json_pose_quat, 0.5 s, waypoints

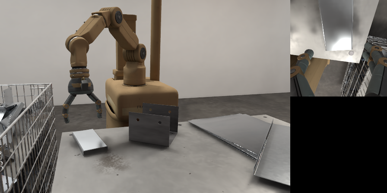R 372 -244 70, 17 3 -99, 19 -98 0, 90, tips 0 -53 122, 10 51 123, -10 51 123. Camera 1100 -249 299, -94 27 -22, 28 96 1
{"arm": {"position": [0.372, -0.244, 0.070], "rotation": [0.008, -0.992, -0.096, -0.085], "gripper": 0.090, "thumb": [0.000, -0.053, 0.122], "index": [0.010, 0.051, 0.123], "middle": [-0.010, 0.051, 0.123]}}

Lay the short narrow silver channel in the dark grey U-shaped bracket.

{"arm": {"position": [0.374, -0.243, 0.015], "rotation": [0.008, -0.991, -0.100, -0.085], "index": [0.010, 0.052, 0.123]}}
